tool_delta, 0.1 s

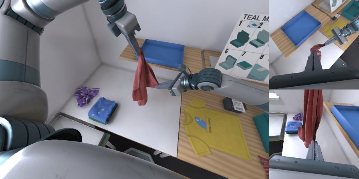R 143 455 377, -53 71 47, 62 -5 78, 3. L 11 242 405, 37 89 26, 56 1 -83, 3. Base. Head 18 52. Camera 1593, 0 79 61, 100 0 0

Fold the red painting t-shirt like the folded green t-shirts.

R491508467504488491497 L492493505491496518497 B500500500
